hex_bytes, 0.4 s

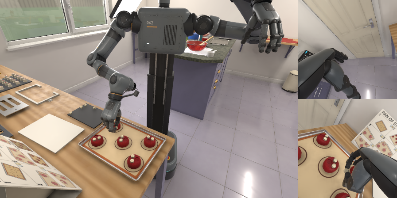R -150 508 545, 1 100 0, -36 1 -93, 2, tips 17 32 107, 25 56 109, 6 45 63, -14 43 56. L 387 127 593, -1 100 0, -11 0 99, 96, tips 17 13 122, 29 -106 123, 6 -107 125, -18 -107 121. Base. Camera 572, 1 53 85, 100 -2 0

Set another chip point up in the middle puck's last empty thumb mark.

A818BC8737F07F7840FFF800800800800800800800800800800800800800800800800800800000800800800800800800800800800800800800800800800
